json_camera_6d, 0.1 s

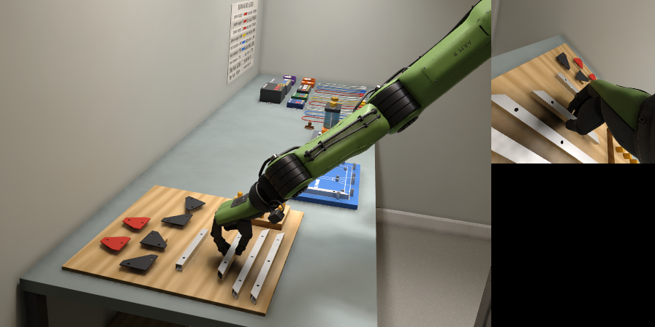R -27 180 1072, -1 84 54, -96 -15 22, 10, tips 15 35 124, 24 59 126, 6 60 125, -10 41 58. Base. Camera 592, 7 -93 -36
{"arm": {"position": [-0.027, 0.180, 1.072], "rotation": [-0.270, 0.515, -0.813, -0.963, -0.154, 0.222], "gripper": 0.010, "thumb": [0.015, 0.035, 0.124], "index": [0.024, 0.059, 0.126], "middle": [0.006, 0.060, 0.125], "ring": [-0.010, 0.041, 0.058]}, "base": [0.000, 0.000, 0.000]}

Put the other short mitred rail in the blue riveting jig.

{"arm": {"position": [-0.026, 0.160, 1.064], "rotation": [-0.268, 0.514, -0.815, -0.963, -0.180, 0.202], "gripper": 0.000, "thumb": [0.018, 0.056, 0.116], "index": [0.022, 0.048, 0.121], "middle": [0.006, 0.049, 0.120], "ring": [-0.010, 0.042, 0.056]}, "base": [0.000, 0.000, 0.000]}
